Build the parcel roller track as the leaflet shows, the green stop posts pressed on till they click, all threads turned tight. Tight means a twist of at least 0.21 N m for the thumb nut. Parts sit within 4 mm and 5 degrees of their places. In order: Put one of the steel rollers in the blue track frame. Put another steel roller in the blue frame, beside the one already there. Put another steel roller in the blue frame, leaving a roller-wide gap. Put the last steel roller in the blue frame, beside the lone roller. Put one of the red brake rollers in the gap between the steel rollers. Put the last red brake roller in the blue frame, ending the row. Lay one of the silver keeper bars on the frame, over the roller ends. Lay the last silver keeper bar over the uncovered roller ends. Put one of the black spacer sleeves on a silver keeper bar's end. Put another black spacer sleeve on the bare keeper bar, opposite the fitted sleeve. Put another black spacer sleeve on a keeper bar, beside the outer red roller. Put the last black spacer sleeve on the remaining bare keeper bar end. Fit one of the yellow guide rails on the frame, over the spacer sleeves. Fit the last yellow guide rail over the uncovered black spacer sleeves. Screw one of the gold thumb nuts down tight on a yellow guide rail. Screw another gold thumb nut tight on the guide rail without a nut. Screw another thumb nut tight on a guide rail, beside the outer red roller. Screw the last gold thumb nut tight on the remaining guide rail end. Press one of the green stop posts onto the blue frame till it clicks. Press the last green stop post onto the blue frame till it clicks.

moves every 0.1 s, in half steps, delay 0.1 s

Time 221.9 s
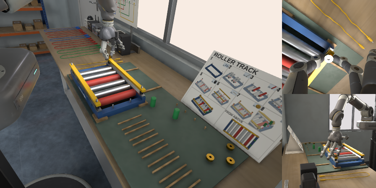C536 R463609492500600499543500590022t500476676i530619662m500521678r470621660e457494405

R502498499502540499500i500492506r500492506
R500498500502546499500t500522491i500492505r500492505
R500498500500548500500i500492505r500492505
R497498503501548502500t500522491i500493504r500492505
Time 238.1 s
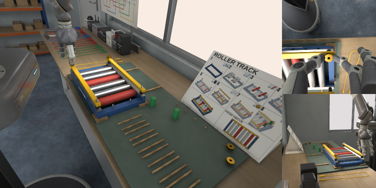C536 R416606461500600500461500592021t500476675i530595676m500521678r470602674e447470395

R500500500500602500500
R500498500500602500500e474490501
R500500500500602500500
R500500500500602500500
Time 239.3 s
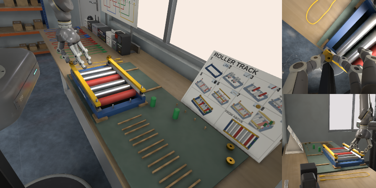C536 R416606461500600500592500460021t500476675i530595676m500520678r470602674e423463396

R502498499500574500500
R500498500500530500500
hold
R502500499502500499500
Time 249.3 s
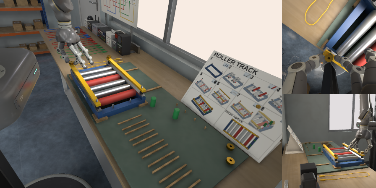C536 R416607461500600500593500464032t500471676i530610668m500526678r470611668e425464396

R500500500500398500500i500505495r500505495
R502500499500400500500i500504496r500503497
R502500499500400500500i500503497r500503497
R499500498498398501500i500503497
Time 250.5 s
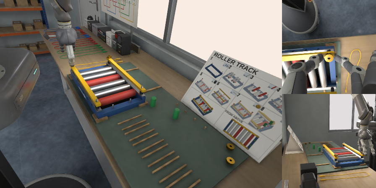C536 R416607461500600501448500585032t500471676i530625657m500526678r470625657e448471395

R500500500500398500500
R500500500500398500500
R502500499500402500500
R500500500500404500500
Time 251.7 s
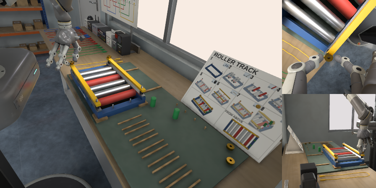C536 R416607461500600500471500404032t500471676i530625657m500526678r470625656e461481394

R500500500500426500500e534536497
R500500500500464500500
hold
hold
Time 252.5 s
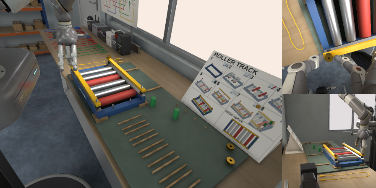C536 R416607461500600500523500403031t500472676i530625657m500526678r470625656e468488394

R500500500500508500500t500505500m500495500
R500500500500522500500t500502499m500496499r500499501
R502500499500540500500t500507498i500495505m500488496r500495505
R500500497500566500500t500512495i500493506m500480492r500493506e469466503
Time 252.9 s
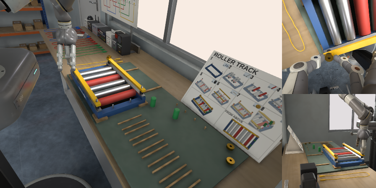C536 R416607461500600500514500401024t500476676i530625657m500523678r470625657e468487394

R499500498500588500500t500514495i500493506m500479492r500493506e443442504
R500498500502596499500t500515495i500492506m500479492r500492506e444450503
R500498500500596500500i500492506m500480492r500492506
R500498500500596500500i500492506r500492506
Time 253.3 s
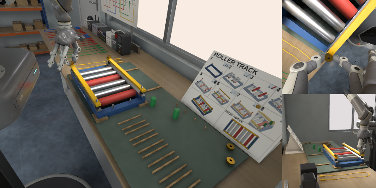C536 R416607461500600500455500411021t500476675i530617663m500521677r470617664e459478395

R502498499500598500500i500492505r500492505
R500498500500600500500i500492505r500492505
R502498499500600500500i500493504r500493504
R502498499500602500500i500493504r500493504
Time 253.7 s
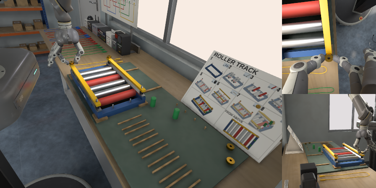C536 R416607461500600500406500467021t500477676i530607670m500521677r470607671e454475395

R499498498500602500500
R499498498500602500500i500495502r500496502
R499498498500602500500
R499498498500602500500i500497501r500497501
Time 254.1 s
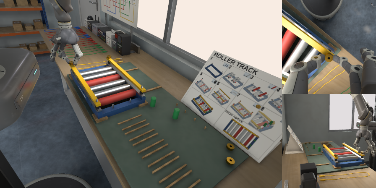C536 R416607461500600500410500544021t500477676i530600674m500521677r470600674e448471395

R499498498500602500500i500496502
R499498498500602500500r500497501
R499498498500600500500
R499498498500600500500
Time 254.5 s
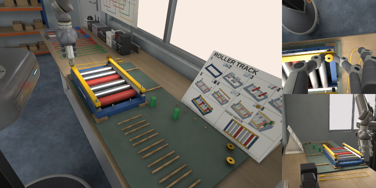C536 R416607461500600500468500595021t500477676i530595676m500521677r470597676e440468396

R499498498500602500500
R499496498500602500500e473488499
R499498498500602500500
R500498500500602500500
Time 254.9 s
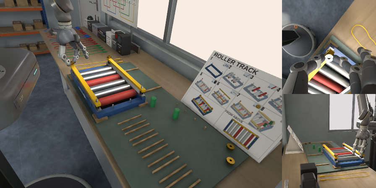C536 R416607461500600500545500589021t500477676i530594677m500521678r470596676e434466396

R500496500502602499500
R500498500502602499500
R500498500500602500500
R500496500500602500500
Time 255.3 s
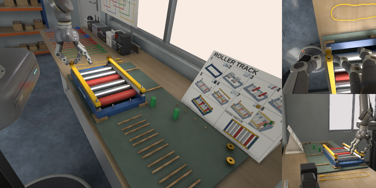C536 R416607461500600500595500531021t500477676i530594677m500521678r470596676e425464396

R500498500500602500500
R500498500500602500500
R500496500502600499500
R500496500502600499500
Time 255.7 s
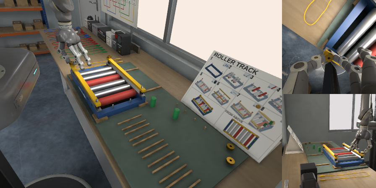C536 R416607461500600499588500453021t500477676i530594677m500521678r470596676e417463397

R500496500500600500500e467500499
R500496500500570500500
R500496500500528500500
hold
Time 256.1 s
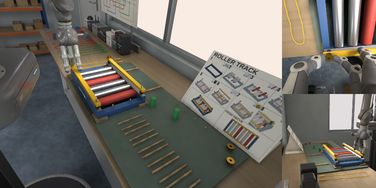C536 R416607461500600500539500408021t500477676i530594677m500521678r470596676e410463397

hold
hold
hold
R502494499
hold
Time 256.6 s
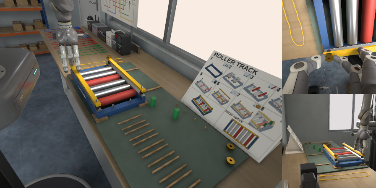C536 R416607461500600500537500407021t500477676i530594677m500521678r470596676e409463397

hold
Rt500509497m500486495r500499500
R502494499500498500500t500502499m500497499r500499500
Rt500499500m500501500r500501500
R500494500502494499500t500498500m500502500r500501500
R499498498500478500500t500497500m500503500
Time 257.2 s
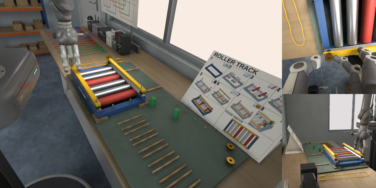C536 R416606461500600500538500408024t500475676i530594677m500523678r470596676e409463396

R499500498500458500500t500496500m500503500
R502500499500432500500i500504498r500503498
R499500498500408500500i500516491r500516491
R499500498500400500500i500517491m500501500r500517490
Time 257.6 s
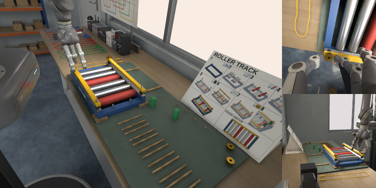C536 R416606461500600500566500425030t500472676i530595676m500526678r470596676e413463396

R500500500500398500500i500516490r500516490
R500500500500398500500i500515489m500501500r500514490
R500500500498398501500i500512490r500511492
R502500499498398501500i500509493r500508494
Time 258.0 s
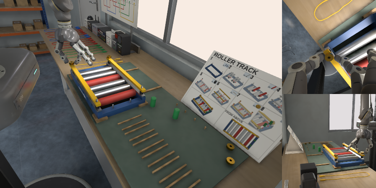C536 R416606461500600500600500504032t500471676i530618663m500527678r470619662e421463396

R502500499500400500500i500505496
R499500498500400500500
R499500498500398500500r500501499e544510499
R500500500500398500500
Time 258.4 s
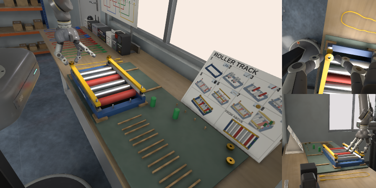C536 R416606461500600500575500566032t500471676i530624657m500527678r470624658e429464396

R503500500498400501500
R500498500498398501500
R500500500500398500500r500502498
R500500500500400500500
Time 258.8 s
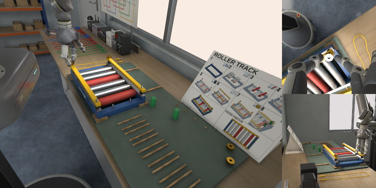C536 R416606461500600500495500600032t500471676i530625657m500527678r470623658e438467395

R500500497500398500500
R500500500500398500500
R500500500500400500500
R500500500500400500500
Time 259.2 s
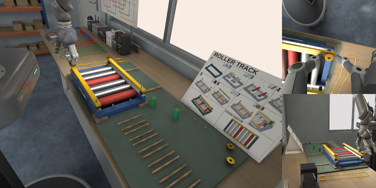C536 R416606461500600500432500574032t500471676i530625657m500527678r470623659e445469395

R499500498500398500500
R500500500500398500500
R500500500500398500500
R500500500500400500500
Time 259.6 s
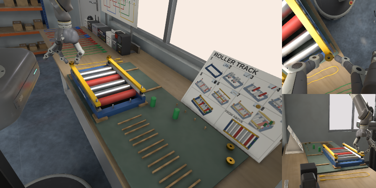C536 R416606461500600500400500494032t500471676i530625657m500527678r470623659e451473395

R502500499500402500500
R500500500500404500500
R500500500502404499500
R500500500502404499500e520516499
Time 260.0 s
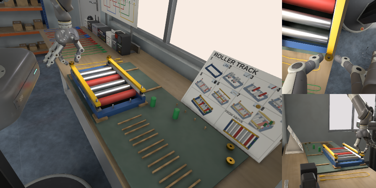C536 R416606461499600500426500433032t500471676i530625657m500527678r470623659e456476394

R499500498500404500500
R500500500499404498500e528526499
R500500500500404500500e551550498
R500500500500430500500e550550497
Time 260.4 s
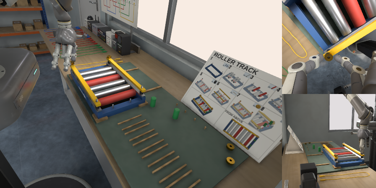C536 R416606461500600500501500400032t500471676i530625657m500527678r470623659e461480394

R503500500500470500500
hold
hold
hold
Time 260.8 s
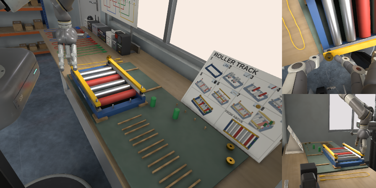C536 R416606461500600500524500403032t500471676i530625657m500527678r470623659e468487394

hold
R499500498
R499502498
hold
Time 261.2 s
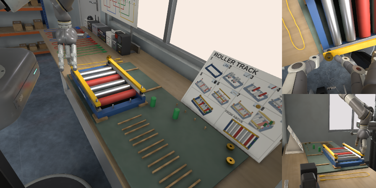C536 R416606461500600500523500403032t500471676i530625657m500527678r470623659e468487394

hold
Rt500501500m500499500r500502498
Rt500505500m500495500
R500500500500502500500
R500500500500504500500t500505500m500495500
R502500499500506500500t500501500m500498500
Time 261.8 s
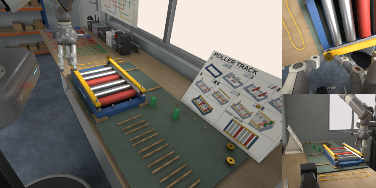C536 R416607461500600500523500403026t500474676i530625657m500524678r470622659e467487394

R502500499500520500500t500505498i500498502m500492497r500502498
R502500499500540500500t500511496i500493506m500484494r500498502
R499500498500566500500t500515494m500478491r500494505e469468503
R499500498500588500500i500492506r500492506e453454503
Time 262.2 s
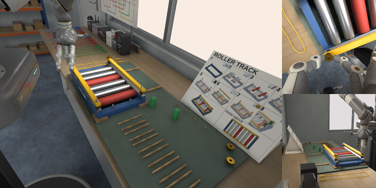C536 R416607461500600500506500400023t500475676i530622659m500522678r470621661e467486394

R500498500500598500500t500515495i500492506r500492506
R502498499500598500500i500492506r500494504
R502498499500598500500i500492505r500498501
R500498500500598500500i500492505
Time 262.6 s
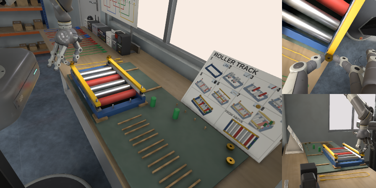C536 R416607461500600500446500416022t500476676i530614666m500521677r470609669e459479394

R502498499500596500500i500492505r500503498
R502498499500596500500i500492505
R500498497500598500500
R500498497500598500500
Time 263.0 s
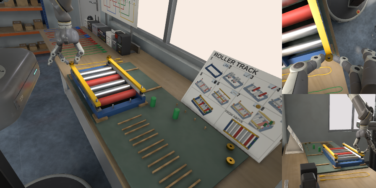C536 R416607461500600500401500484022t500476676i530603673m500521678r470605673e455476395

R500498497500598500500e483488501
R499498498500600500500
R499498498500602500500
R500498497500602500500
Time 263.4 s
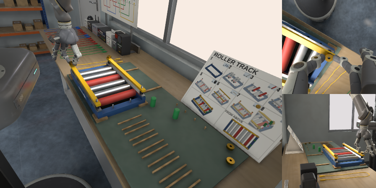C536 R416607461500600500418500557022t500476676i530600675m500522678r470605672e450472395

R500498497500602500500
R500498497500602500500
R499498498500602500500
R499498498500602500500
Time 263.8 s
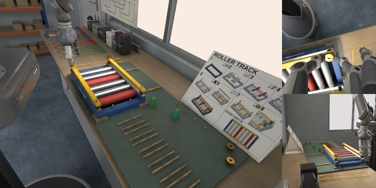C536 R416607461500600500483500599022t500477676i530600675m500522678r470605672e443469395

R500498500500602500500
R500498500500602500500e473490499
R500498500500600500500
R502498499500600500500
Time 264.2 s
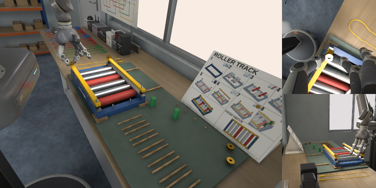C536 R416607461500600499559500581022t500477676i530600675m500522678r470605672e436467396

R500498500502602499500
R499498498502602499500
R502498499500602500500
R502498499500602500500
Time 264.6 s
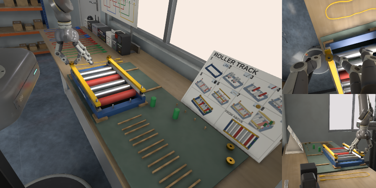C536 R416607461500600500599500516022t500476676i530600675m500522678r470606672e428464396

R500498500502602499500
R502498499502602499500e466494500
R502498499500602500500
R502498499500602500500
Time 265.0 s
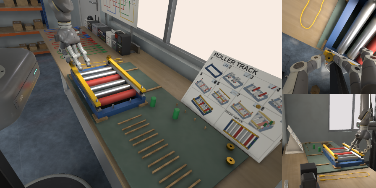C536 R416607461500600500580500440022t500476676i530600675m500522678r470606672e420463396

R502498499500578500500
R502498499500536500500
hold
hold
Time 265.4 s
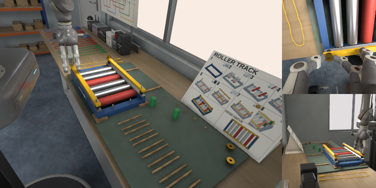C536 R416607461500600500537500407022t500476676i530600675m500522678r470606672e415463396

Rt500511496m500484494r500502499
R502498499500496500500t500504499m500494499r500501500
R502498499500494500500t500499500m500501500
R502498499500492500500t500498500m500502500
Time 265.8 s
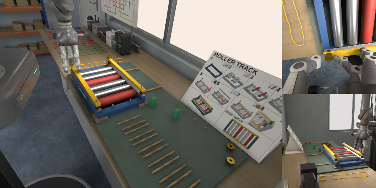C536 R416607461499600500538500407023t500475676i530600675m500522678r470607671e415463396

R500498500500480500500t500497500m500503500
R499498498500460500500t500497500m500503500
R499500498500430500500
R499500498500406500500i500511493r500509494
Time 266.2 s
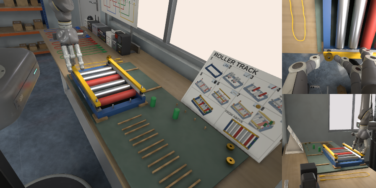C536 R416607461500600500559500419030t500472676i530600675m500526678r470605672e416463396

R500500500500398500500i500518488r500511492
R502500499500396500500i500519487m500501500r500509494e544504499
R500500500500396500500i500514489r500512491
R500500500500396500500i500508493
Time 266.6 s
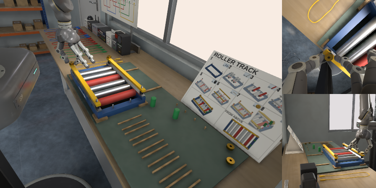C536 R416607461500600500599500485032t500471676i530618663m500527678r470614666e424463396

R499500498500396500500i500505496r500508493
R499500498500396500500
R500498500498396501500i500501499r500505496
R500500500498398501500r500505496
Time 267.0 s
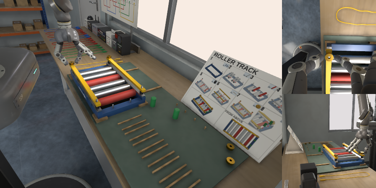C536 R416607461501600500579499562033t500471676i530625657m500527678r470621661e432465396

R502500499500398500500i500501499r500503497
R502500499500396500500i500504496e541516496
R500500500500396500500r500502498
R500500500498398501500
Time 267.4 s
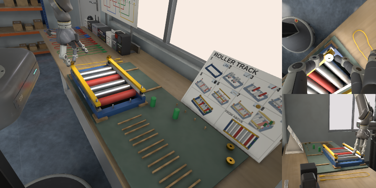C536 R416607461500600500520500598033t500471676i530622659m500527678r470622659e441468395

R500500500500396500500i500503498
R500500500500396500500
R499500498500398500500
R500500500500400500500
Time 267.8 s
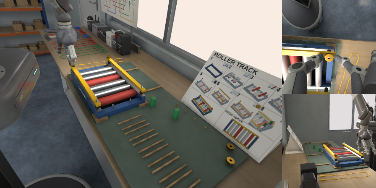C536 R416607461500600500435500576033t500471676i530624658m500527678r470623659e448471395

R500500500500402500500
R502500499500402500500
R500500500500402500500
R500500500499402498500
